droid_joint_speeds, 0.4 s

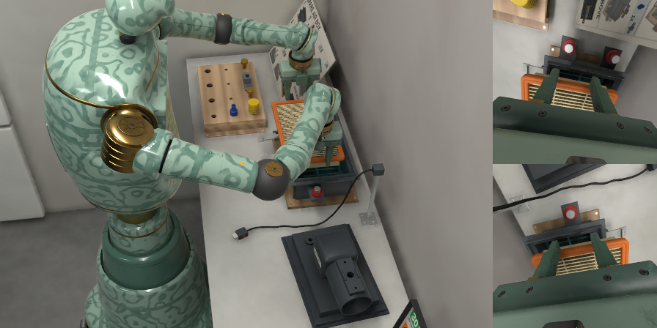R joints 79 14 -78 79 111 -117 9, 510 -53 178, 0 -3 -100, -100 -5 0, 50. L joints 58 34 -48 96 113 -142 13, 495 226 178, 0 3 -100, 100 5 0, 50. Torso joints 362. Base. Camera 245 -1229 1397, 4 70 -72, 100 -7 -1

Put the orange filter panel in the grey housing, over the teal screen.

[-0.05, -0.15, 0.06, -0.41, -0.16, 0.10, -0.32, 0.54, -0.04, -0.22, 0.17, -0.36, -0.29, 0.02, -0.31, 0.54, 0.001, 0.000, 0.000, 0.000]
